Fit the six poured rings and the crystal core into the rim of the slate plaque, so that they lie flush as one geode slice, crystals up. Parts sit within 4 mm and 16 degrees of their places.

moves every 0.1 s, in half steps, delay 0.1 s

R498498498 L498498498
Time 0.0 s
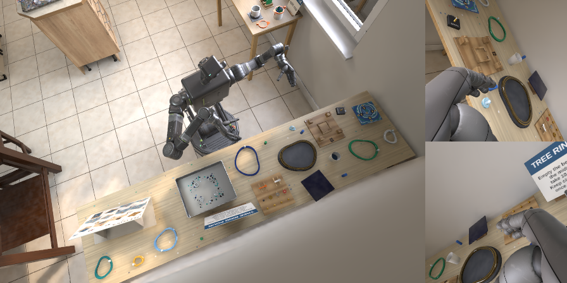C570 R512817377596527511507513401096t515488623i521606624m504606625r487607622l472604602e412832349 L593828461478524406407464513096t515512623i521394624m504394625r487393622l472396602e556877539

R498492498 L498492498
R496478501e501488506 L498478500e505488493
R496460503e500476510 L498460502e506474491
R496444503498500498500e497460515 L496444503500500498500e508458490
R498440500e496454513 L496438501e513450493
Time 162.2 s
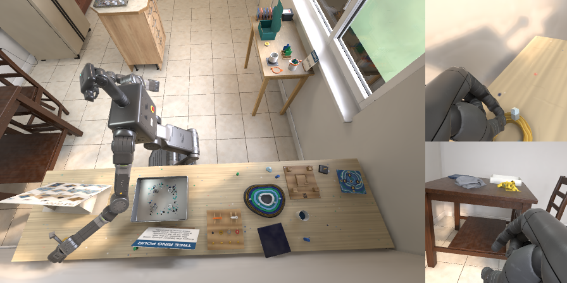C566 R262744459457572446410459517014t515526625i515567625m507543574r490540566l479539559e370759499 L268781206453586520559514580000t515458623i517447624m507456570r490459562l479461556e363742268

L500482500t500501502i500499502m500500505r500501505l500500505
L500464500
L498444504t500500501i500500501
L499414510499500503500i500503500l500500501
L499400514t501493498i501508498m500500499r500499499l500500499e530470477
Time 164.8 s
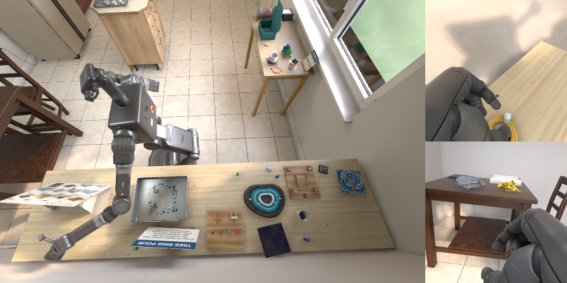C566 R262744459457572446410459517014t515526625i515567625m507543574r490540566l479539559e370760499 L268773210450582528548500588014t515473624i515433626m507456574r490460566l479461559e367740266

L476536498
L481530504
L487524506
L493514504
hold
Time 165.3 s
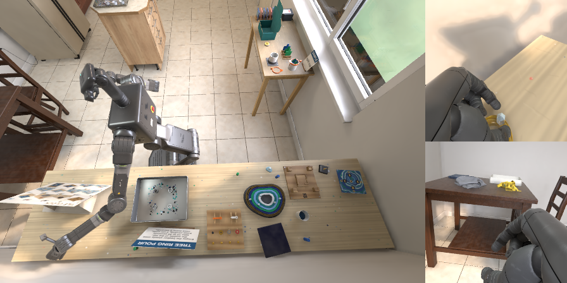C566 R262744459457572446410459517014t515526625i515567625m507543574r490540566l479539559e370760499 L264781210450582528548500587014t515473624i515433626m507456574r490460566l479461559e360742268

hold
L499498503
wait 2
Lt500496500i500504500
Li500505500
Lt500496500i500505500
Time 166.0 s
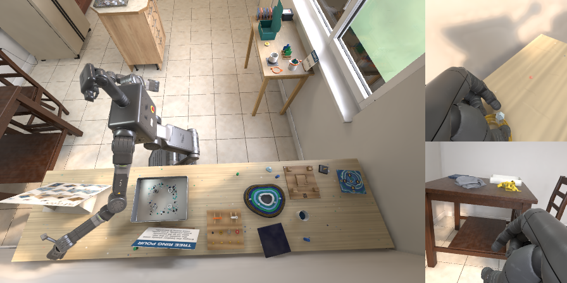C566 R262744459457572446410459517014t515526625i515567625m507543574r490540566l479539559e370760499 L264781210450582528548500588010t515471624i515435626m507456574r490460566l479461559e360742269

Lt500497500i501505500
Lt500497500i501505500
Lt500497500i501505500
Lt500497500i500505500
Lt500496500i500505500
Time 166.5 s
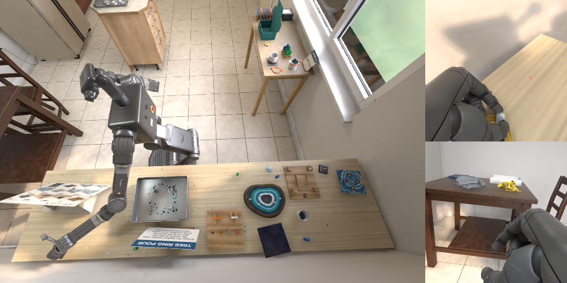C566 R262744459457572446410459517014t515526625i515567625m507543574r490540566l479539559e370760499 L264781210450582528548500588003t515467624i516442626m507456574r490460566l479461559e360742269

Lt500499500i500503499
L498498501t500494498i501508497m500500498r500499499l500500499
Lt501488496i502512495m500500497r500500497l501500497
Lt501486495i502514495
Lt501485495m500500497r500500497
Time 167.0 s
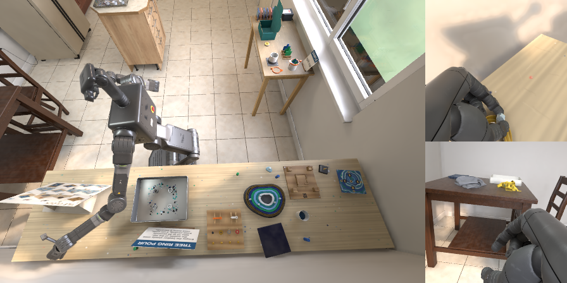C566 R262744459457572446410459517014t515526625i515567625m507543574r490540566l479539559e370760499 L264781210450582528548500588001t515466624i516444625m507456572r490460564l479461558e360742269

Lm500500497r500500497l501499498
L498492501i503514495m500500497l501500498
L498486501m500500497r500500497l500500498
L500474500m500500497r500500497l500500498
L501458502
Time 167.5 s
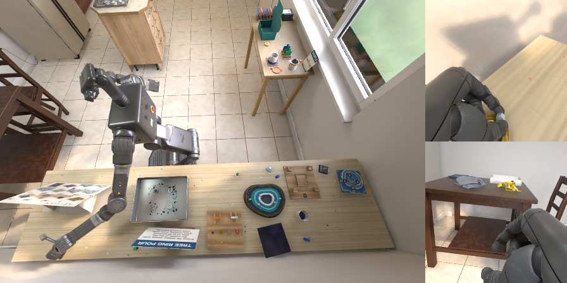C566 R262744459457572446410459517014t515526625i515567625m507543574r490540566l479539559e370760499 L263780210450582528548500588000t514465624i518444626m507456568r490460560l479461554e360742268

L500436504t503487496i501514494m500500497r500499497l500499498
L500408512498500501500
L499390522498500504500
L499382538495500508500t504486496m500499498r500499499l500499499
L499384552493500511500
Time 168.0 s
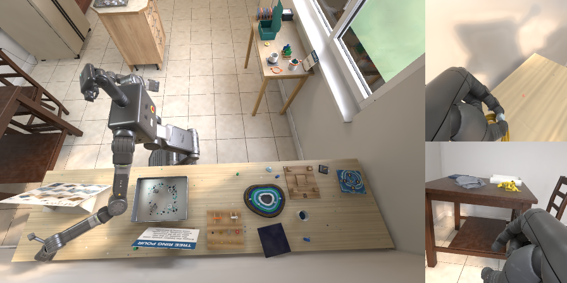C566 R262744459457572446410459517014t515526625i515567625m507543574r490540566l479539559e370760499 L263761212448581526548502588000t514465624i517445625m507456565r490459557l479459552e363738265

L501390563492502514500
L499390564493502516500i502513495r499499499l500499499
L500392566493502516500
L497392565492500514500
L498392567490500515500e506484491
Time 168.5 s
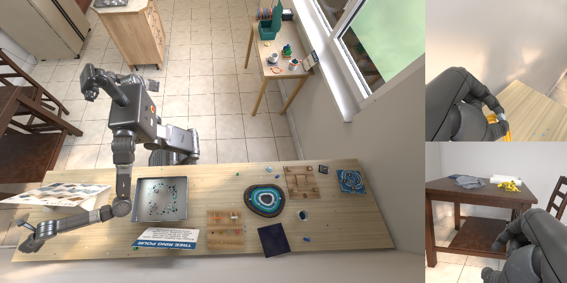C566 R262744459457572446410459517014t515526625i515567625m507543574r490540566l479539559e370760499 L263735226439576521547513587001t515466624i517445625m507455563r490458556l478458551e371736263

L497392565490500515500
L498392567490502515500
L499392564492502514500
L499392564492500514500
L498400559492500514500
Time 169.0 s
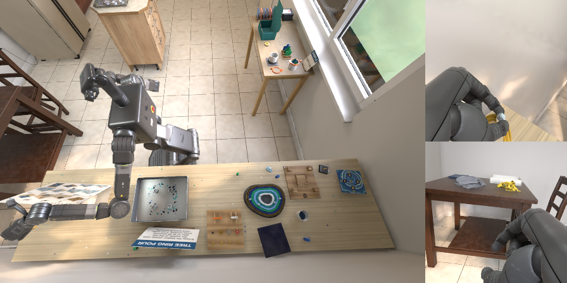C566 R262744459457572446410459517014t515526625i515567625m507543574r490540566l479539559e370759499 L263710241430570516545526586001t515466624i517445625m507455563r490458556l478458551e370732261

L498418550493500511500
L497444534495502508500
L497472518
hold
L498498501
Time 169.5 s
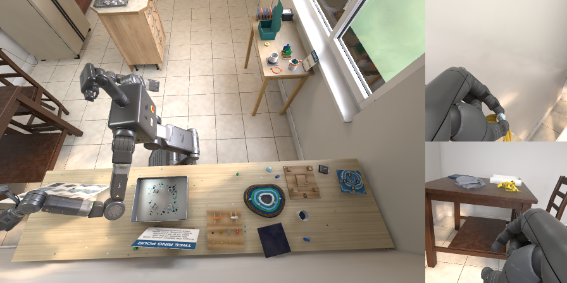C566 R262744460457572446410459517014t515526625i515567625m507543574r490540566l479539559e370759499 L262695250426566513543532584001t515466624i517445625m507455563r490458556l478458551e366726259

hold
hold
Lt503485495r500499500 B498500503
B495501511
B491502521
B486502531
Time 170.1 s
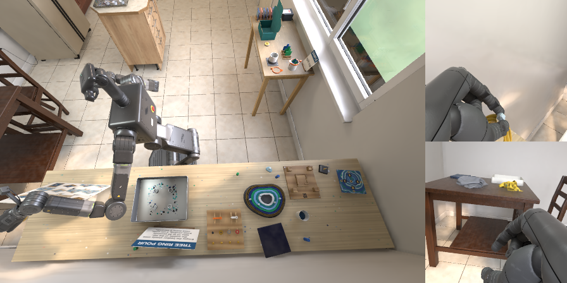C566 R262744457458572445410459515014t515526625i515567625m507543574r490540566l479539559e370759499 L266695248426566512542532585001t516466624i517445625m507455563r490457556l478458551e368726259

L504498500 B482502539
B478503548
B474503556
B471503563
B468503569
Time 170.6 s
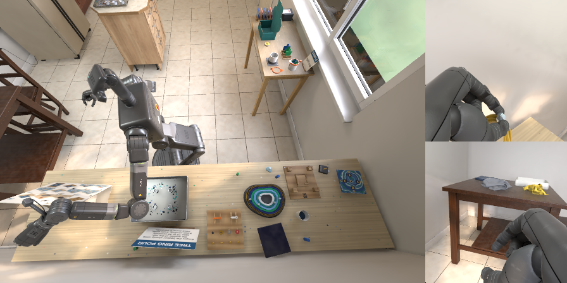C566 R263744438467572439409459501014t515526625i515567625m507543574r490540566l479539559e364759497 L301695232425566500528532591001t516465624i517445625m507455563r490457556l478458551e397726260

B466504575
B463504580
B462503583
B461503585
B460503586
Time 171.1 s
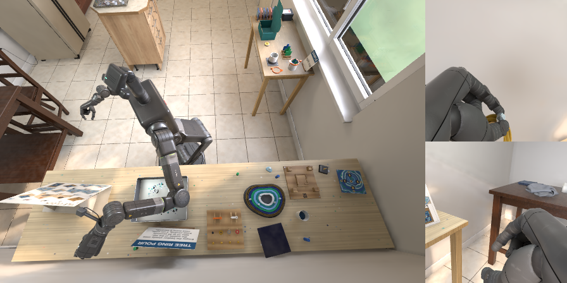C566 R273744407485572433412459475014t515526625i515567625m507543574r490540566l479539559e354759491 L366695219427565479502532595001t516465624i517445625m507455563r490457556l478458551e450726272

Lt504485495 B460504587
B460503587
B462503584
B463503581
B465504576
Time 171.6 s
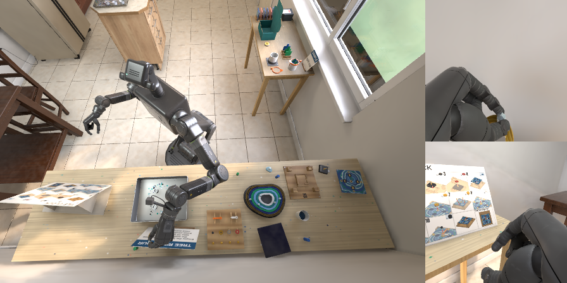C566 R295744376508572431425459448014t515526625i515567625m507543574r490540566l479539559e343759480 L445695229438565456471532590001t517466624i517445625m507455563r490457556l478458551e511726309

L496498500500498500500 B467504571
B470503565
B474503558
L493500497 B477503550
B481503543
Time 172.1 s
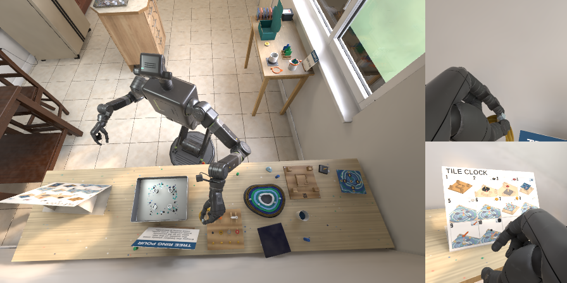C566 R314744361522572434437459434014t515526625i515567625m507543574r490540566l479539559e339759473 L491695248449565444452532582001t517466624i517445625m507455563r490457556l478458551e536726337

B485502534
B489501524
B493501514
hold
hold
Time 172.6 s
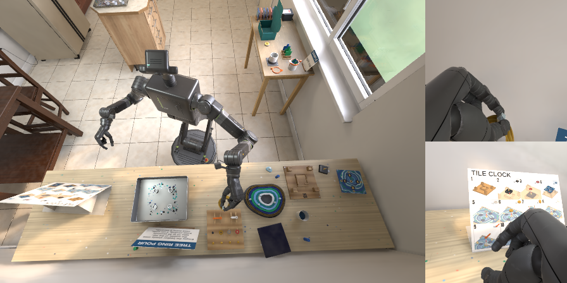C566 R323744355528572437444459428014t515526625i515567625m507543574r490540566l479539559e338759468 L510695259454565439444532577001t517466624i517445625m507455563r490457556l478458551e549726355

hold
hold
hold
L510506508500492500500
L520516514498484501500
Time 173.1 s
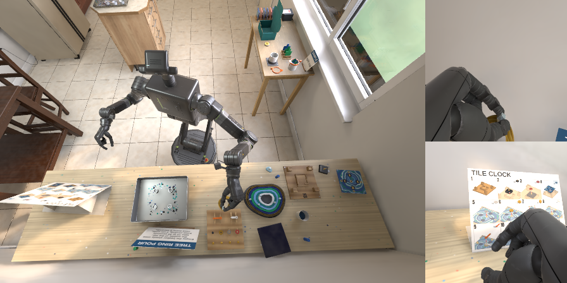C566 R323744355528572437444459428014t515526625i515567625m507543574r490540566l479539559e338759469 L510695259455565439444532577001t517466624i517445625m507455563r490457556l478458551e549726355

L534530522499472503500t501485495i501512496
L543538528500464504500
L550542533500460504500
L551544534499460503500
L550544533499458503500
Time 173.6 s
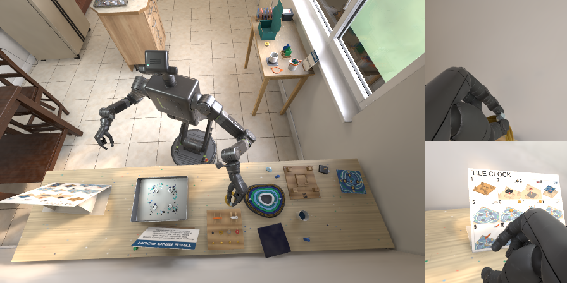C566 R323744355528572437444459428014t515526625i515567625m507543574r490540566l479539559e338759469 L520703265469564429426531560000t516465624i516443626m507455563r490457556l478458551e548734360

L550544533499458503500
L549544531500458504500i502514495
L551546530500458504500
L551544530499458503500e493526523
L551544530499458503500
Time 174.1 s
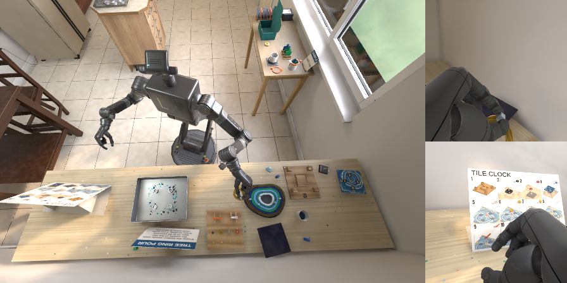C566 R323744355528572437444459428014t515526625i515567625m507543574r490540566l479539559e338759469 L533713272493562422409528531000t516465624i516444626m507455563r490457556l478458551e546743366

L551542530499460503500
L550544528500460504500
L550544528499460503500
L550544528499458503500e491518512
L550544528499458503500e492514510
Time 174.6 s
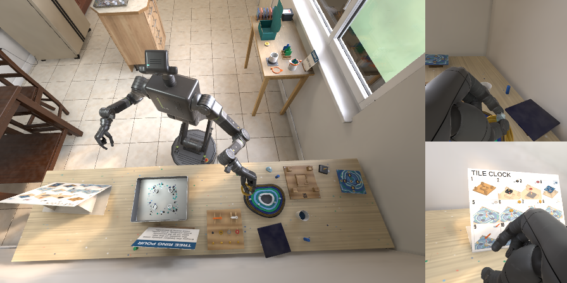C566 R323744355528572437444459428014t515526625i515567625m507543574r490540566l479539559e338759469 L547724280517562423403526499000t516465624i516444626m507455563r490457556l478458551e543749371

L550542528500458504500e491514508
L550544528500458504500e487516506
L550544528500458504500t500486495e486514504
L552544527499458503500e487514501
L552540525499460503500e474522495
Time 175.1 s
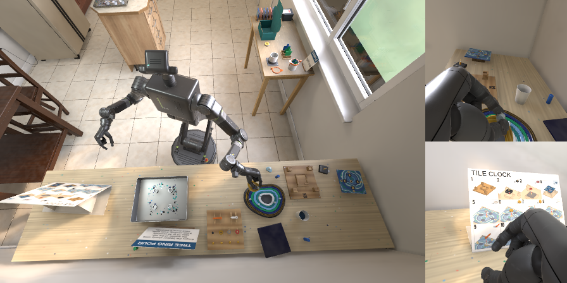C566 R323744355528572437444459428014t515526625i515567625m507543574r490540566l479539559e338759469 L560735288540562433408522467000t516465624i516444626m507455563r490457556l478458551e540753373

L553542515500460504500e453532480
L552542501501460506500e437532461
L551542483503460510500e430520437
L550540467506460510500e428504420
L553540456506460510500e435482408
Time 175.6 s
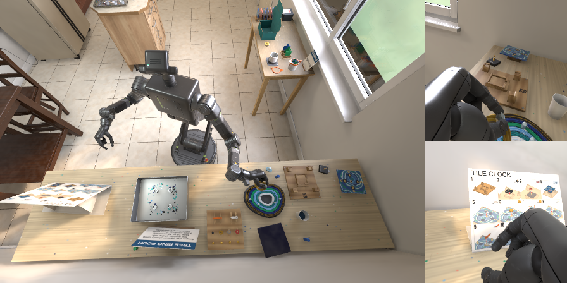C566 R323744355528572437444459428014t515526625i515567625m507543574r490540566l479539559e338760469 L573745290556565449423518439000t515464624i516443626m507455563r490457556l478458551e530759367

L553540452506460510500
L554540451506462510500
L552542455506462510500
L546554463503468510500
L535564472502476508500
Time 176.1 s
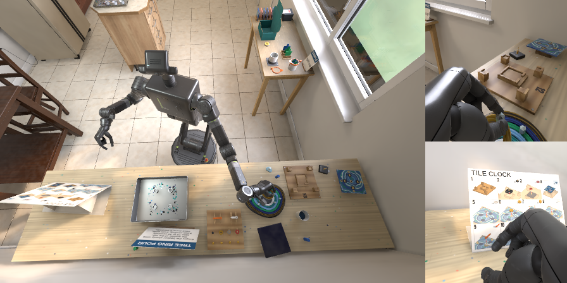C566 R323744355528572437444459428014t515526625i515567625m507543574r490540566l479539559e338759469 L586756280563573473445517418000t515464624i516443626m507455563r490457556l478458551e520749346

L518556484502488503500
L506538494501494502500
L498518501
L498506501
hold
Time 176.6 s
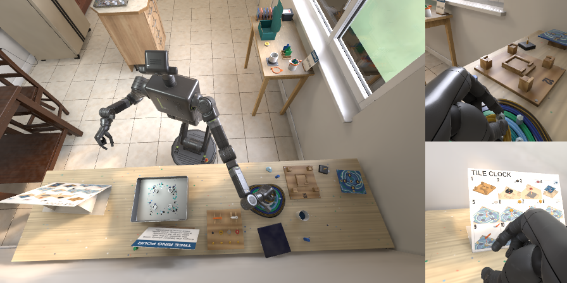C566 R323744354528572437444459428014t515526625i515567625m507543574r490540566l479539559e338759469 L590766277563575479452516414000t515464624i516443626m507455563r490457556l478458551e518740338

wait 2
L500508496499492498500
L500518493499484498500
L499522494499486498500
L496520498
L496520500
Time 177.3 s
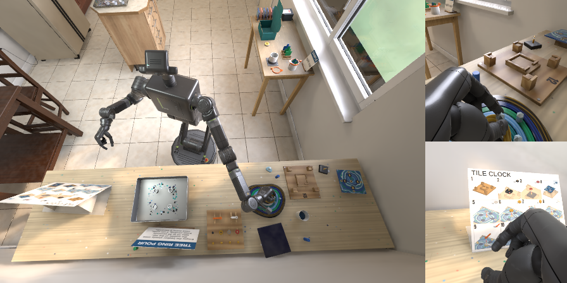C566 R323744354528572437444459428014t515526625i515567625m507543574r490540566l479539559e338759469 L590769276565574483458516411000t515464624i516443626m507455563r490457556l478458551e517733333

L496518500
L496516500498500504500
L496516500496500509500
L496514500492500514500
L498512501490500518500
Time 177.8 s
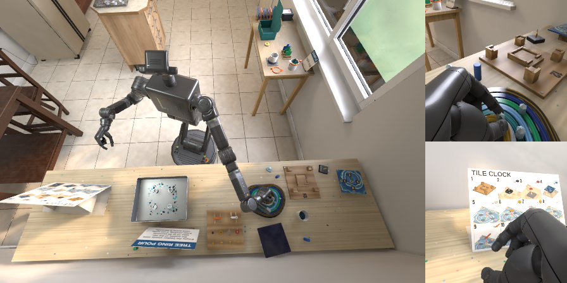C566 R323744354528572437444459428014t515526625i515567625m507543574r490540566l479539559e338759469 L589774276563575482458514410000t515464624i516443626m507455563r490457556l478458551e517732332

L501512502489500521500t503487496i503515494
L503510501489502521500
L501506502
L498500501496500505500
hold
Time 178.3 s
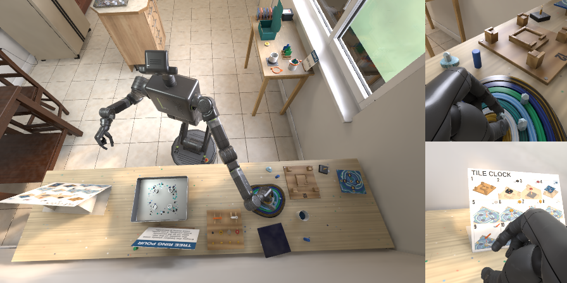C566 R323744354528572437444459428014t515526625i515567625m507543574r490540566l479539559e338759469 L589777276552582475456500410000t515465624i517444626m507455563r490457556l478458551e518735335

hold
L500498500
hold
hold
hold
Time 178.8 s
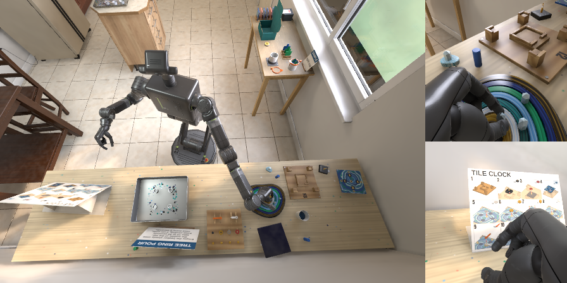C566 R323744354528572437444459428014t515526625i515567625m507543574r490540566l479539559e338759469 L589778276552582475457500410000t515465624i517444626m507455563r490457556l478458551e518735335

Lt501493498i500507498
Lt499500500i500501500
Lt500501500i500499500
Lt500502500i500499500
Lt501502500i500498500
Lt501502500i500497500
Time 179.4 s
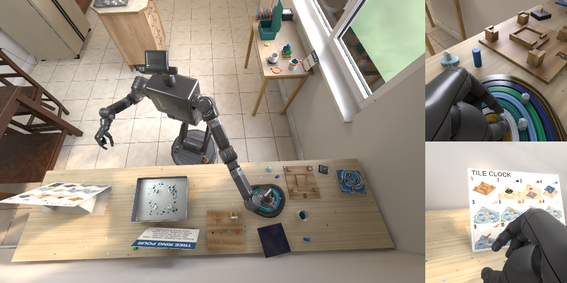C566 R323744354528572437444459428014t515526625i515567625m507543574r490540566l479539559e338759469 L589777276552582475457500410004t515467624i517442626m507455563r490457556l478458551e518735335

Lt500508500i499491499m500502503r500500503l500502503
Lt500507500i499491499m500502505r500501504l500501503
Lm500501508r500503505l501502506
Lt500502500r500502505l501501504
Lr500500504l500500503
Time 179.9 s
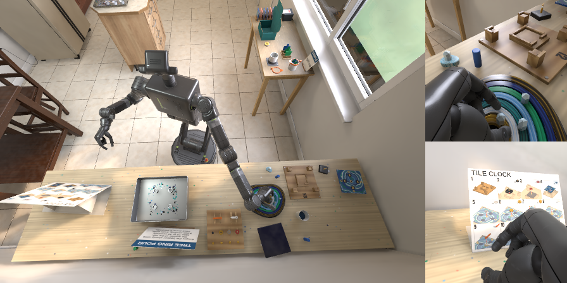C566 R323744354528572437444459428014t515526625i515567625m507543574r490540566l479539559e338759469 L589777276552582475457500410015t515474624i516433625m507457568r490458560l478459554e518735335

Lm499500502r500499503l500500502
Lm499500502r500500502
Lm500500502r500500502
L498496501i499500500m500500502l501500501
Lr500501501
L497486502r500501501
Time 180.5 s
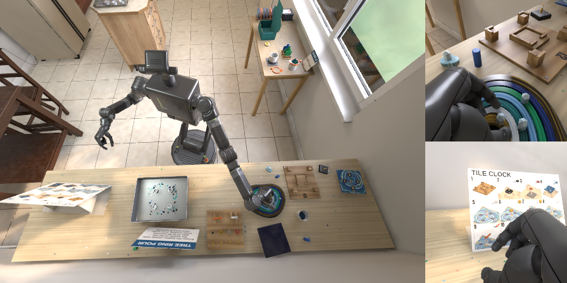C566 R323744354528572437444459428014t515526625i515567625m507543574r490540566l479539559e338759469 L589777276552582475457500410016t515475624i516432625m506457573r490459565l478460558e518735335

L492468502l500501501
L489444513500498500500
L487424533504494500500
L491428562509490499500
L494452587512484497500e506546536
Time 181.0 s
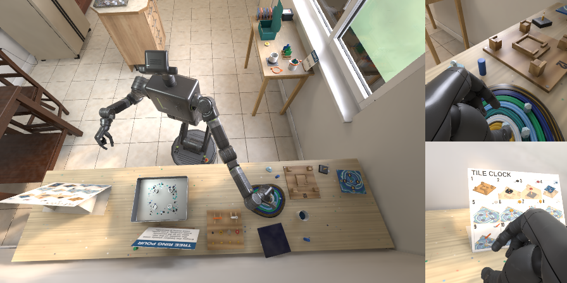C566 R323744354528572437444459428014t515526625i515567625m507543574r490540566l479539559e338759469 L588768279552582477458501409016t515475624i515431625m506457574r490460566l478461559e518739337

L500478605515480498500e492554537
L504494612517476497500e477552532
L505498614517476497500e469548526
L504502612517476497500e462542523
L505514602517478497500e459536518
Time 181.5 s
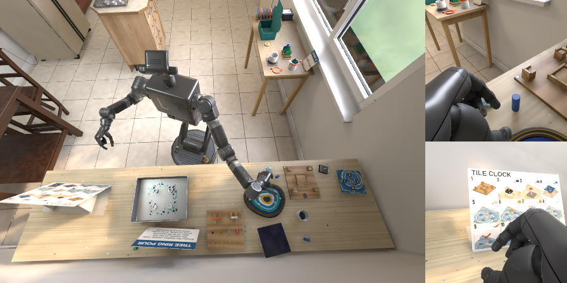C566 R323744355528572437444459428014t515526625i515567625m507543574r490540566l479539559e338759469 L588762303555583494472511405016t515475624i515431625m506457574r490460566l478461559e516750345

L504534584515482498500e458530511
L503544555511488498500e462520507
L499542526e472510500
L500528507e484502496
Le493500497
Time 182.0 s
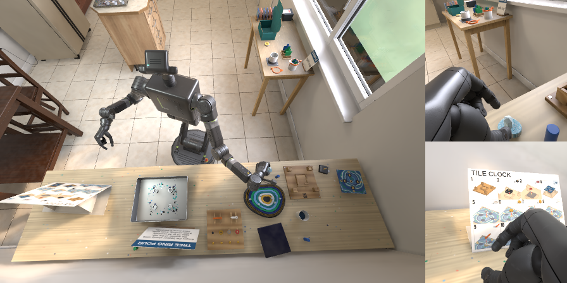C566 R323744355528572437444459428014t515526625i515567625m507543574r490540566l479539559e338759469 L589769321556582508484520403016t515475624i515431625m506457574r490460566l478461559e507757348

hold
hold
L505510509500498500500e495502496
L512520516502496499500e491502496
L515530521e494504501
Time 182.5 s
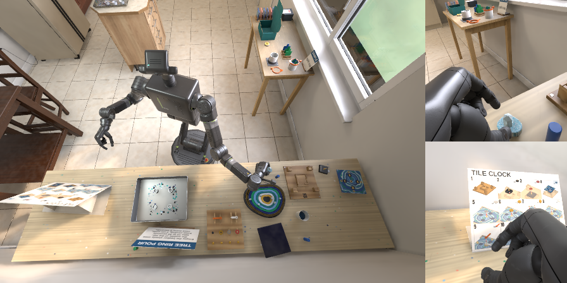C566 R323744355528572437444459428014t515526625i515567625m507543574r490540566l479539559e338759469 L589772322556582509485520403016t515475624i515431625m506457574r490460566l478461559e506757347

L516528518
L514526512499498498500
L512522504
L509518499
L506516499
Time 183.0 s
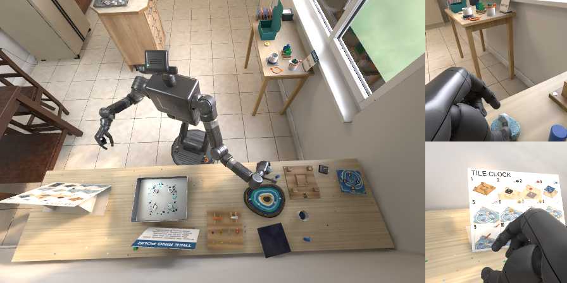C566 R323744355528572437444459428014t515526625i515567625m507543574r490540566l479539559e338759469 L593779325557582510487521403016t515475624i515431625m506457574r490460566l478461559e506758348

L504510500
hold
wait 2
Lt500497500i500502500
Lt500495500i500504500
Lt500495500i500505500
